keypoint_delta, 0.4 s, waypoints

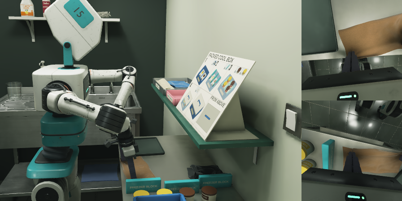R -69 648 1174, 17 98 4, -22 0 98, 2. L -133 649 1376, 13 99 3, 21 0 -98, 2. Base. Camera 673, 0 24 97, 100 -1 0

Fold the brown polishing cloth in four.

R503505499497501487485501514 L502505499498501487487501515 B500500500
